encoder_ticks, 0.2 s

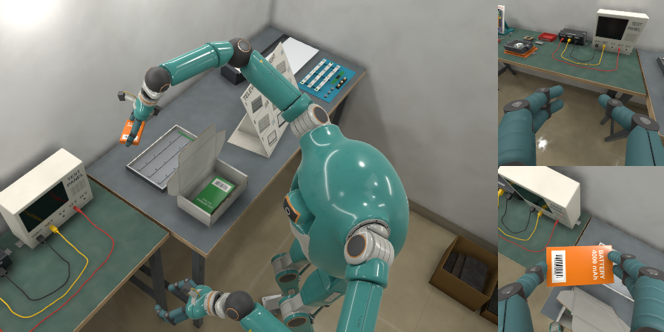R joints 133 72 -105 80 100 -78 140, 614 -332 345, 38 -14 -92, -30 -95 2, 91, tips 0 -57 146, 12 47 147, -12 54 147. L joints 52 70 -29 116 60 -47 113, 584 193 208, 70 -46 -54, -55 -83 -1, 51, tips 0 35 146, 12 -34 146, -12 -34 146. Torso joints 454. Base. Camera 597 714 1386, -23 -61 -76, -96 25 9
3558,2868,858,2961,3187,1158,3637,91,0,-57,146,12,47,147,-12,54,147,2636,2843,1722,3372,2734,1509,3329,51,0,35,146,12,-34,146,-12,-34,146,454,0,0,2048

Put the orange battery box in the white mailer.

3558,2868,858,2962,3187,1158,3638,76,0,-44,147,12,40,147,-12,40,147,2635,2844,1723,3372,2734,1510,3329,52,0,34,145,12,-34,146,-12,-34,146,455,-10,13,2005
